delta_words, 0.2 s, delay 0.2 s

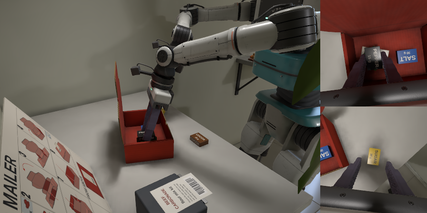R 4 362 877, -28 95 10, 32 0 95, 63. L -51 394 626, -29 95 -5, -17 0 99, 38. Base. Camera 1256, -1 43 90, 100 2 0

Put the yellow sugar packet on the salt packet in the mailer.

R right 0 L up 4 open 14 B500500500
